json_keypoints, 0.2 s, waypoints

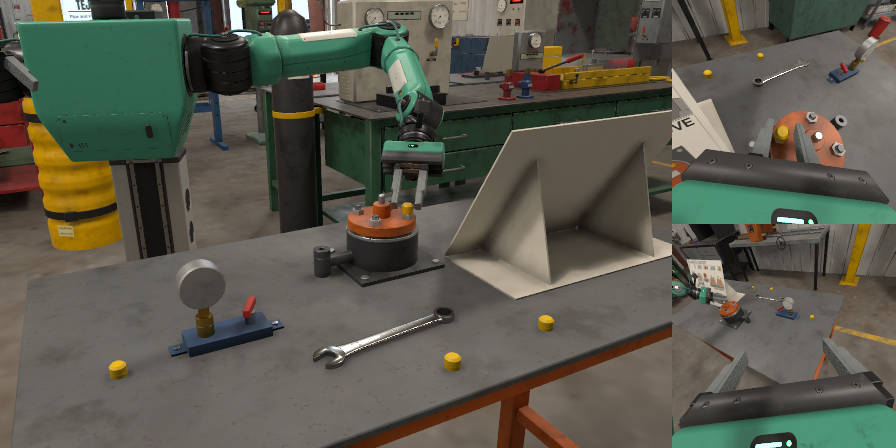R 444 -82 336, 47 71 -53, 82 -58 -4, 110. L 470 581 122, 74 -27 -61, -34 -94 0, 30. Base. Camera 1394 374 426, -94 8 -35, 9 100 -2
{"right": {"points": [387.6, -166.6, 399.9, 391.2, -44.5, 339.1, 497.2, -119.5, 333.7]}, "left": {"points": [381.1, 613.4, 195.1, 461.8, 557.5, 121.7, 478.9, 604.4, 121.8]}, "base": [0.0, 0.0, 0.000]}

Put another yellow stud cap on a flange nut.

{"right": {"points": [387.6, -166.1, 399.7, 391.3, -44.0, 338.9, 497.3, -119.0, 333.5]}, "left": {"points": [380.7, 612.7, 214.9, 461.9, 557.4, 141.6, 478.8, 604.4, 141.9]}, "base": [0.2, 0.3, 0.000]}
